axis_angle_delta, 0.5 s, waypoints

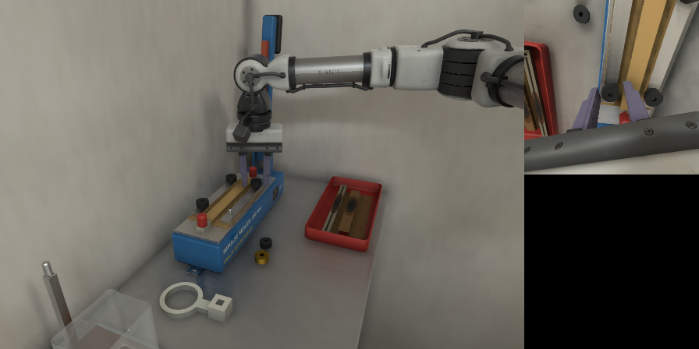R 828 -59 96, 0 0 -100, 73 68 0, 34. Base. Camera 345 405 428, 64 -64 -43, -71 -71 0

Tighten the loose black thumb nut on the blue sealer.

position: 0.0 0.0 0.0; rotation: 0.01 0.01 -1.00 1.5; gripper: 1.4
base: 0.0 0.0 0.0
